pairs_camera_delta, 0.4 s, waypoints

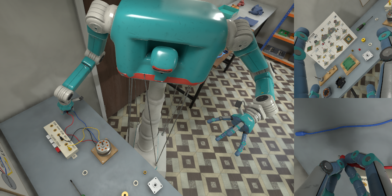R -505 73 963, -37 45 81, -26 79 -55, 1, tips 0 -1 123, 14 0 122, 0 13 122, -7 0 126. L 293 149 592, -83 56 -8, -54 -75 39, 126, tips 0 73 123, 73 0 123, 0 -73 123, -73 0 123. Base. Camera 896, 8 -65 -76

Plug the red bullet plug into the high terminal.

R: position x=+1 y=+13 z=-31 rotation rx=-16.0 ry=+8.2 rz=+1.8 grip=-1 thumb thumb_x=+0 thumb_y=+14 thumb_z=-10 index index_x=-19 index_y=+0 index_z=-12 middle middle_x=+0 middle_y=-20 middle_z=-12 ring ring_x=+29 ring_y=+0 ring_z=-20 | L: position x=+0 y=+0 z=+0 | base forward=+0 left=+0 turn_left=+0.0
